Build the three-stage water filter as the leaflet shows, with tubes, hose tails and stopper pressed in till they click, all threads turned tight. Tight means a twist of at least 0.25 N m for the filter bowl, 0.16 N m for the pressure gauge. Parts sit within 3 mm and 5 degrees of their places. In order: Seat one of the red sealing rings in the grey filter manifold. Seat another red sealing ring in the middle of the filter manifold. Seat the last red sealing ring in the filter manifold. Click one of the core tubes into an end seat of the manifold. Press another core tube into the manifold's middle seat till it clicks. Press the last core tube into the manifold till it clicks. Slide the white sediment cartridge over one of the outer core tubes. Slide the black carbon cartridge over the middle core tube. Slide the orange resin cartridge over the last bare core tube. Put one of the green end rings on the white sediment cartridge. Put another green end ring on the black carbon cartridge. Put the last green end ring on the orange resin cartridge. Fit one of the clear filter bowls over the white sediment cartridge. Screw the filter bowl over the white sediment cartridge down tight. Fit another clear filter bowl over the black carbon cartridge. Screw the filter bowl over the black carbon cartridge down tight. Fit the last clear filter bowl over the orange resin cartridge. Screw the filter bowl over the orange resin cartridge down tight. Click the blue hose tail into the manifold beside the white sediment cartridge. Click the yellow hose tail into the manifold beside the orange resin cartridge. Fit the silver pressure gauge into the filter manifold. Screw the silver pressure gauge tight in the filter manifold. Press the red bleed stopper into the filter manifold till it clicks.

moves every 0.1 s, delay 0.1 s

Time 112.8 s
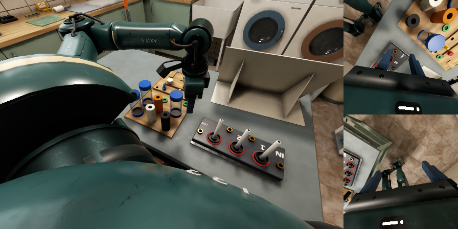C550 R614562213500600500530500405110e590498143 L515591335500600500499500600049e441542349 E550549

L448512521500481500500
L450513521500482501504
L455516519500484501500
L462519516501487501500e474495475
L476519510501491500500e485500484
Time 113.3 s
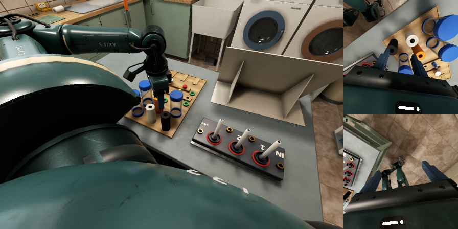C550 R614562213500600500530500405110e590498143 L487599347500600500464500593058e413537329 E550549

L489516504e495499493
L497509502500498500500e499499499
L499503501
L500500500500500500500
hold
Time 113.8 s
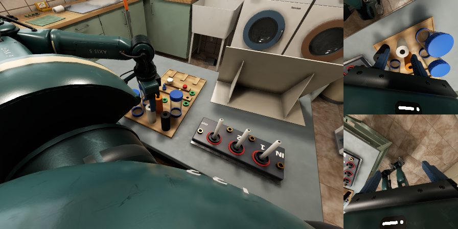C550 R614562213500600500530500405110e590498143 L482605349500600500458500591058e411537327 E550549

hold
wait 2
L500507502
L499514503
L499519503
L499520501
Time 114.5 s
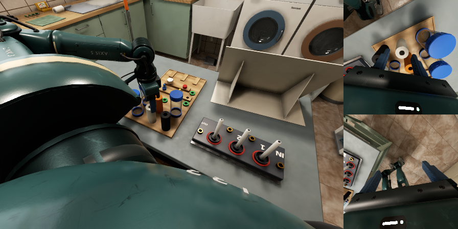C550 R614562213500600500530500405110e590498143 L482608349500600500459500591058e412537328 E550549

L500516500
L500512500
L500506500
hold
hold
